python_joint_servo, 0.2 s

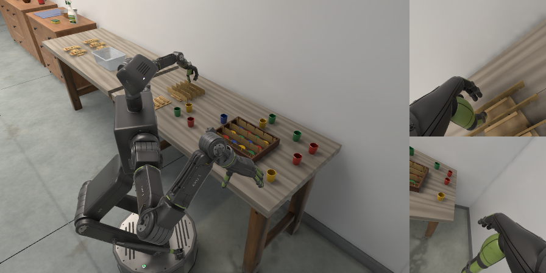R joints -11 86 56 115 91 -98 22, 348 -429 293, 0 0 -100, 100 0 0, 96, tips 15 -12 123, 21 106 124, 4 106 125, -13 107 122, -28 104 102. L joints 80 86 -83 48 98 -51 -10, 396 770 81, 1 -1 -100, -86 -51 0, 32, tips 15 -23 124, 24 -70 125, 7 -70 126, -10 -40 66, -21 -39 59. Torso joints 335. Base. Camera 88 -1054 1012, 17 77 -62, 98 -22 0
right.servo_j([-0.190, 1.507, 0.981, 2.009, 1.594, -1.719, 0.390])
right.gripper.move(0.096)
right.move_thumb(0.015, -0.012, 0.123)
right.move_index(0.021, 0.106, 0.124)
right.move_middle(0.004, 0.106, 0.125)
right.move_ring(-0.013, 0.107, 0.122)
right.move_little(-0.028, 0.104, 0.102)
left.servo_j([1.404, 1.508, -1.452, 0.842, 1.712, -0.891, -0.177])
left.gripper.move(0.032)
left.move_thumb(0.015, -0.023, 0.124)
left.move_index(0.024, -0.070, 0.125)
left.move_middle(0.007, -0.070, 0.126)
left.move_ring(-0.010, -0.040, 0.066)
left.move_little(-0.021, -0.039, 0.059)
torso.move(0.335)
base.move(0.000, 0.000, 0.000)

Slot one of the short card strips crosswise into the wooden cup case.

left.servo_j([1.354, 1.493, -1.474, 0.850, 1.747, -0.837, -0.177])
left.gripper.move(0.024)
left.move_thumb(0.015, -0.028, 0.124)
left.move_index(0.024, -0.067, 0.125)
left.move_middle(0.007, -0.064, 0.126)
